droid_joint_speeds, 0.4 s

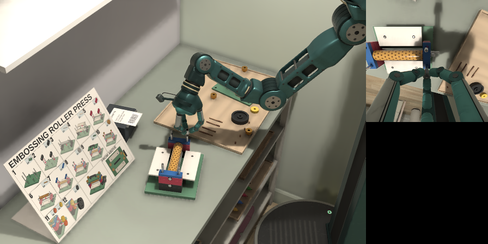R joints -5 32 93 30 -96 140, 562 96 145, 0 0 -100, -56 -83 0, 12, tips 0 -14 151, 12 7 151, -13 7 151. Torso joints 695. Base. Camera 451 1415 1303, 7 -76 -65, -99 -10 1

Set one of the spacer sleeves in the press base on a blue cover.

[0.00, -0.01, -0.01, 0.00, 0.02, -0.01, 1.00, 0.000, 0.000, 0.000, 0.000, 0.000, 0.000, 0.000, 0.000, 0.000, 0.000, 0.000, 0.000, 0.000]
